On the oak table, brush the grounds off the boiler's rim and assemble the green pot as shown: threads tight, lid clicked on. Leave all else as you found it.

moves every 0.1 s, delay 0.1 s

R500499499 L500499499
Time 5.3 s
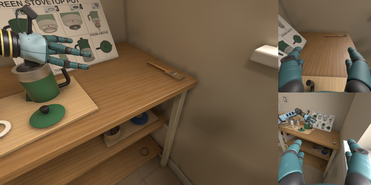C539 R579522289426517565562480576112t519434631i519566631m481566631r481434631e619573207 L449540351568539562566505425112t519566631i519434631m481434631r481566631e374556261 E505539

hold
R500496499e500497500 L500496499e500497500
R499493499e500493500 L499493499e500493499
R499488498e500489499 L499488499e500488499
R500485498e500485499 L499485499e500485499
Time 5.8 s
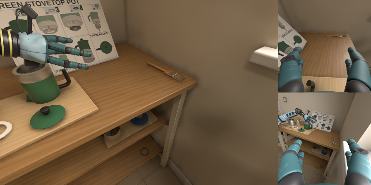C539 R579522289426517565562480576112t519434631i519566631m481566631r481434631e619573207 L449540351568539562566505425112t519566631i519434631m481434631r481566631e374555261 E505539

R500481499e500482500 L500480499e500482500
R500477499e500478501 L500477499e500479500
R500474499e500475501 L500474499e500476501
R500471499e501472502 L500470499e501474502
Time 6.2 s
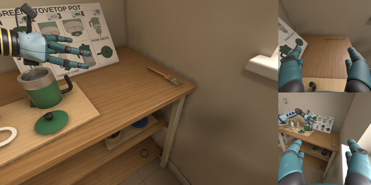C539 R579521289426517565562480576112t519434631i519566631m481566631r481434631e619573207 L449540351568539562566505425112t519566631i519434631m481434631r481566631e374556262 E505539

R500470499e501472502 L500470499e501474502
R499470499e501471502 L500469499e501473502
R499471499e501472501 L500471499e500473501
R499474499e500475500 L500474498e500475500
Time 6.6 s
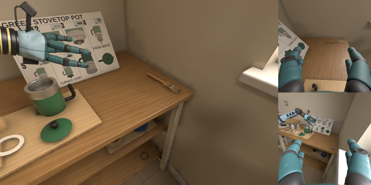C539 R579520289426517564561480576112t519434631i519566631m481566631r481434631e620572207 L449538351568539562566505425112t519566631i519434631m481434631r481566631e374556262 E505539

R500473499e500474500 L500474498e500475500
R500473499e500474500 L500474499e500474500
R500473499e500473500 L500472499e500473500
R500473499e500474500 L499472499e500473500
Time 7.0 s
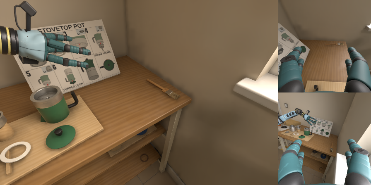C539 R579520289426517565561480576112t519434631i519566631m481566631r481434631e620573208 L449539351568539562566505425112t519566631i519434631m481434631r481566631e374557262 E505539

R500473499e500473500 L499472499e500473500
R500474498e500474499 L500474499e500474500
R499477498e500477499 L500477499e500476499
R500479499e500479500 L500479499e500479500
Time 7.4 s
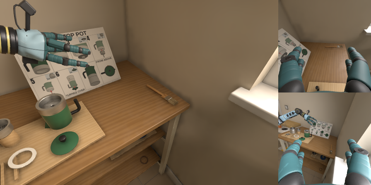C539 R579520289426517564561480576112t519434631i519566631m481566631r481434631e620573207 L449538351568539562566505425112t519566631i519434631m481434631r481566631e374556262 E505539

R499478499e500479501 L499478499e500479500
R500477499e500477500 L500477499e500478500
R499477499e499478499 L500477499e500477499
R500475498e500476500 L500475498e500476500
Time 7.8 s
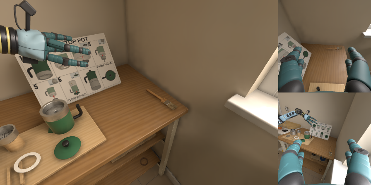C539 R579520289426517564561480576112t519434631i519566631m481566631r481434631e620573207 L449538351568539562566504425112t519566631i519434631m481434631r481566631e374556262 E505539

R500475498e500476500 L499475498e500476500
R500475499e500475500 L499475499e500476501
R500475499e500475500 L500475499e500475500
R499475499e500475500 L500476499e500475500
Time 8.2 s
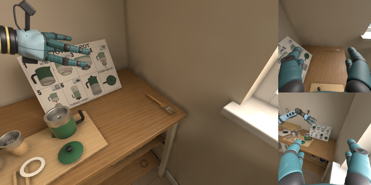C539 R579520289426517565561480576112t519434631i519566631m481566631r481434631e620572207 L449538351568539562566505425112t519566631i519434631m481434631r481566631e374556262 E505539

R499476498e500476500 L500475498e500476499
R499476498e500477500 L500476498e500477500
R500476499e500477500 L500476499e500477501
R500475499e500475501 L500475499e500476501
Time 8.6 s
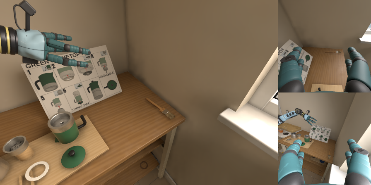C539 R579520289426517565562480576112t519434631i519566631m481566631r481434631e620572207 L449538351568539562566505425112t519566631i519434631m481434631r481566631e374555262 E505539

R500475499e500475499 L499475499e500475500
R500476498e500477499 L499476499e500476499
R500477498e500478500 L499477498e500478500
R500477499e500478501 L500476499e500478501
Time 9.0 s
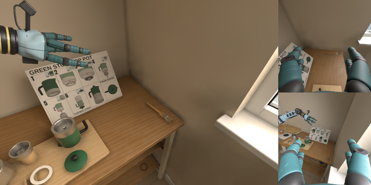C539 R579520288426517565562480576112t519434631i519566631m481566631r481434631e620572207 L449538351568539562566505425112t519566631i519434631m481434631r481566631e374555262 E505539

R499476499e500476500 L500475499e500476500
R499476499e500476500 L500476499e500476500
R499476498e500477500 L499476498e500476499
R500477498e500477500 L499477498e500477499
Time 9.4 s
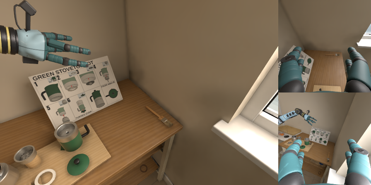C539 R579520289426517565561480576112t519434631i519566631m481566631r481434631e620572207 L449538351568539562566505425112t519566631i519434631m481434631r481566631e374555262 E505539

R500478499e500478499 L500478499e500478500
R500478499e500478500 L500478499e500479501
R500477499e500478500 L500477499e500478501
R500477499e500478500 L500477499e500477500
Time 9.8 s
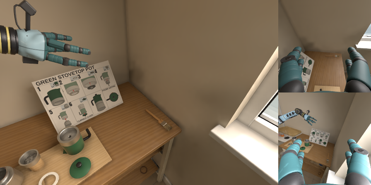C539 R579520289426517564561480576112t519434631i519566631m481566631r481434631e620572207 L449538351568539562566505425112t519566631i519434631m481434631r481566631e374555262 E505539

R499477498e499478500 L500477498e500477500
R499478498e499478498 L499478498e499476498
R499480498e498479497 L499480498e499476497
R500484499e498481497 L499483499e499479497
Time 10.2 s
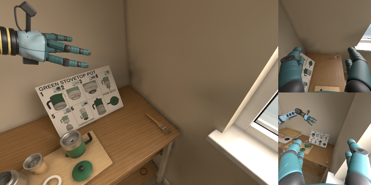C539 R579521289426517565562480576112t519434631i519566631m481566631r481434631e620573207 L449539351568539562566505425112t519566631i519434631m481434631r481566631e374557262 E505539

R500487499e499486498 L500487499e499484499
R500492499e500491500 L500491499e500490500
Re500496500
hold
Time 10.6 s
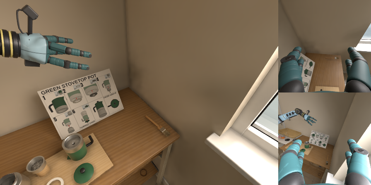C539 R579522289426517565562480576112t519434631i519566631m481566631r481434631e619573206 L449540351568539562566505425112t519566631i519434631m481434631r481566631e374555261 E505539

hold
hold
hold
B501501506
B504502517
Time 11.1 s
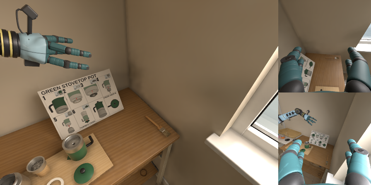C539 R579522289426517565562480576112t519434631i519566631m481566631r481434631e619573207 L449540351568539562566505425112t519566631i519434631m481434631r481566631e374555261 E505539

B506504529
B509506540
B511508550
B513510559
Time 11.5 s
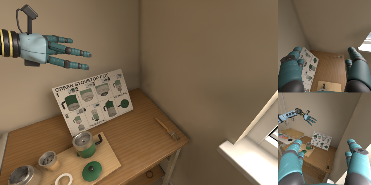C539 R579522289426517565562480576112t519434631i519566631m481566631r481434631e619573207 L449540351568539562566505425112t519566631i519434631m481434631r481566631e374555261 E505539

B514511567
B515511572
B516512576
B516513578
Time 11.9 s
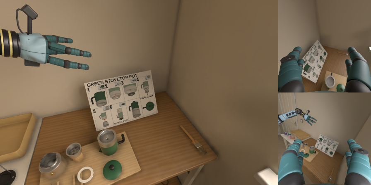C539 R579522289426517564561480576112t519434631i519566631m481566631r481434631e619573206 L449540351568539562566505425112t519566631i519434631m481434631r481566631e374555261 E505539

B516513579
B516512577
B516511572
B514511566
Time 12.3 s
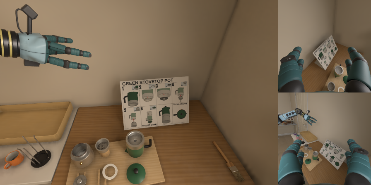C539 R579522289426517564561480576112t519434631i519566631m481566631r481434631e619573206 L449540351568539562566504425112t519566631i519434631m481434631r481566631e374555261 E505539

B512510560
R500499497 B511508551
B509506541
B506504529
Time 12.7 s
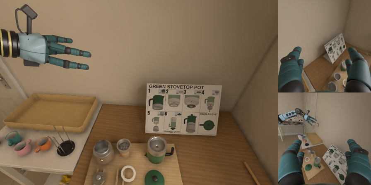C539 R579522288426517564561480576112t519434631i519566631m481566631r481434631e620573206 L449540351568539562566504425112t519566631i519434631m481434631r481566631e374555260 E505539

B504502518
hold
hold
hold
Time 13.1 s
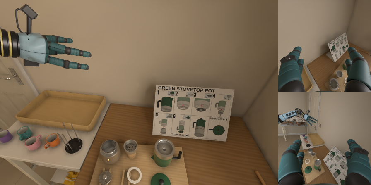C539 R579522288426517565561480576112t519434631i519566631m481566631r481434631e619573206 L449540351568539562566505425112t519566631i519434631m481434631r481566631e374555261 E505539

hold
hold
hold
Re501505506
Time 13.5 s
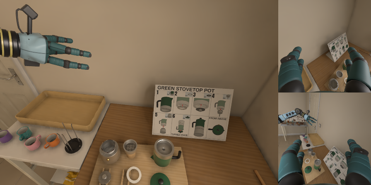C539 R579522289426517565561480576112t519434631i519566631m481566631r481434631e619573206 L449540351568539562566505425112t519566631i519434631m481434631r481566631e374555261 E505539

Re502510514
Re502515521
Re502516525
Re501516527
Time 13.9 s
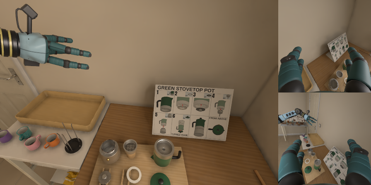C539 R579522289426517565562480576112t519434631i519566631m481566631r481434631e620576210 L449540351568539562566505425112t519566631i519434631m481434631r481566631e374555261 E505539

Re500515528
Re499514529
Re498514530
Re497514532
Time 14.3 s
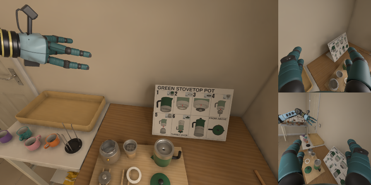C539 R579522289426517565562480576112t519434631i519566631m481566631r481434631e619583223 L449540351568539562566505425112t519566631i519434631m481434631r481566631e374555261 E505539

Re496512533
Re495510535
Re495507529
hold
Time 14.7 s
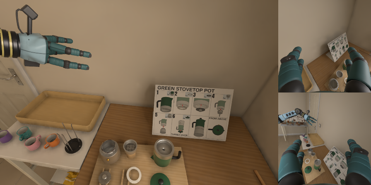C539 R579522289426517565562480576112t519434631i519566631m481566631r481434631e618586232 L449540351568539562566505425112t519566631i519434631m481434631r481566631e374555261 E505539

hold
hold
hold
hold
